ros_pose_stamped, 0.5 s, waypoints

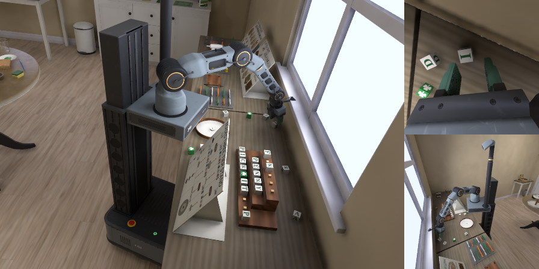R 509 433 71, 20 26 -95, 78 -62 0, 44. Base. Camera 568 -1042 959, -25 76 -60, 92 38 10
pose: {position: {x: 0.5086, y: 0.4331, z: 0.0713}, orientation: {x: -0.888, y: -0.429, z: -0.147, w: 0.073}}
gripper: {position: 0.0444}
base: {forward: 0.0000, left: 0.0000, turn_left: 0.000}

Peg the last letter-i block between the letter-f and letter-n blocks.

pose: {position: {x: 0.5095, y: 0.4533, z: 0.0550}, orientation: {x: -0.886, y: -0.432, z: -0.152, w: 0.076}}
